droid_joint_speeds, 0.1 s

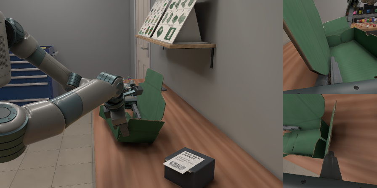R joints 60 40 -68 106 -103 66 51, 613 -79 892, 14 52 -84, 17 -85 -50, 0. L joints 31 36 -31 73 -65 64 -79, 674 181 847, 22 -93 -30, -97 -25 5, 6. Torso joints 732. Base. Camera 666 -987 1298, 1 96 -27, 100 -1 -1

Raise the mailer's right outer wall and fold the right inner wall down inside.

[-0.20, 0.18, 0.17, -0.19, 0.47, -0.23, -0.52, 1.00, 0.02, -0.03, -0.03, 0.00, -0.02, 0.02, -0.02, 0.99, 0.000, 0.000, 0.000, 0.00]
